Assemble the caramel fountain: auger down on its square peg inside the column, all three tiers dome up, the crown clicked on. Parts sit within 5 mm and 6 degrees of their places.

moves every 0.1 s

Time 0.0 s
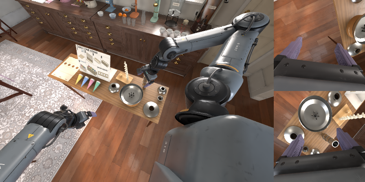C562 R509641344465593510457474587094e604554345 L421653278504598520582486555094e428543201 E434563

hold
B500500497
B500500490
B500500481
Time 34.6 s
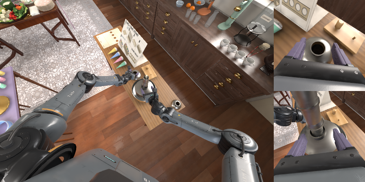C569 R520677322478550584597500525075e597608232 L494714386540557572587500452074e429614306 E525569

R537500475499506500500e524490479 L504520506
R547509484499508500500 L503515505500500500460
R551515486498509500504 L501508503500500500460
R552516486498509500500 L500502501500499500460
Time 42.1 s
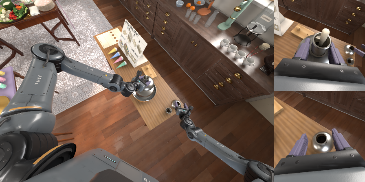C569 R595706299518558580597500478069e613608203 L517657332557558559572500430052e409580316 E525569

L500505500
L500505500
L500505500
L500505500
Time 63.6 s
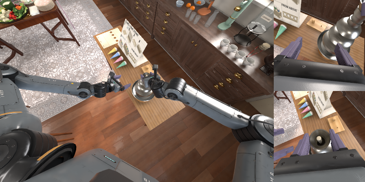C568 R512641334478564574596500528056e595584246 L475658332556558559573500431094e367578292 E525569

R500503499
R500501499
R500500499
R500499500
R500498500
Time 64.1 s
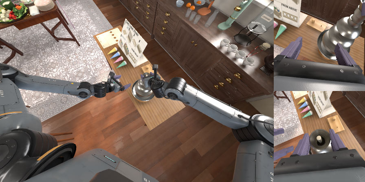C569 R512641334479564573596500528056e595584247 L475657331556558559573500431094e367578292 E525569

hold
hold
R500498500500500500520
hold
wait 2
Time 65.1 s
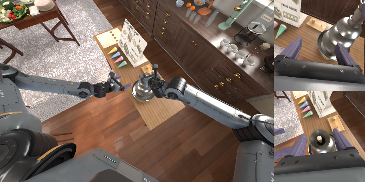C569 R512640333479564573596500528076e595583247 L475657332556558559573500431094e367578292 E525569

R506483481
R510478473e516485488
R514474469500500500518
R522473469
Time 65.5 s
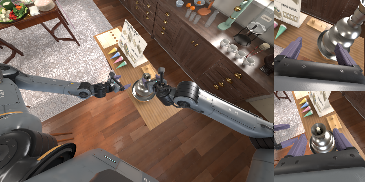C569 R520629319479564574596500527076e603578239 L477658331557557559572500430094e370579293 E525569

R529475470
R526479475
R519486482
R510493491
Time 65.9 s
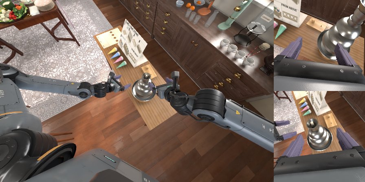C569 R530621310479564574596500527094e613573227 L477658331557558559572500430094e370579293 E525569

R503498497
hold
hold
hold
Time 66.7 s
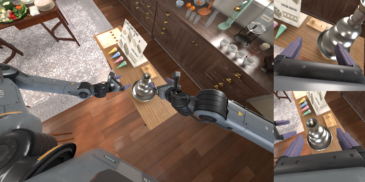C569 R530621309479564574596500527094e613572227 L477658331557558559572500430094e370579293 E525569

hold
hold
hold
hold
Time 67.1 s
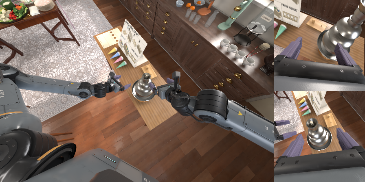C569 R530621309479564574596500527094e613572227 L477658331557558559572500430094e370579293 E525569

done
